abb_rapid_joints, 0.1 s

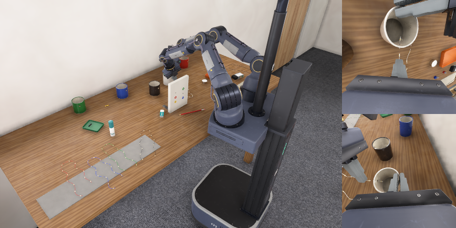R joints 2 73 -17 44 50 70 69, 682 -99 78, 10 76 -64, 99 -13 0, 6. L joints -40 76 -47 64 56 64 152, 569 -68 62, -7 -37 -93, -33 -87 37, 0. Torso joints 592. Base. Camera -390 1233 1011, 48 -63 -61, -79 -61 1
T_ROB_R: MoveAbsJ [2.0,73.0,-16.7,43.8,50.0,70.0,68.9], vmax, fine, tool0;
T_ROB_R: g_MoveTo 6.0;
T_ROB_L: MoveAbsJ [-40.0,76.5,-46.7,63.6,55.8,64.3,151.6], vmax, fine, tool0;
T_ROB_L: g_MoveTo 0.0;
Set_torso [591.7];
Set_base [0.0,0.0,0.0];

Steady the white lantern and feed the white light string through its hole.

T_ROB_R: MoveAbsJ [2.0,73.0,-16.7,43.7,50.0,70.1,69.0], vmax, fine, tool0;
T_ROB_R: g_MoveTo 3.4;
T_ROB_L: MoveAbsJ [-39.5,76.9,-46.7,62.2,55.7,64.8,152.2], vmax, fine, tool0;
Set_base [0.1,-0.1,0.0];
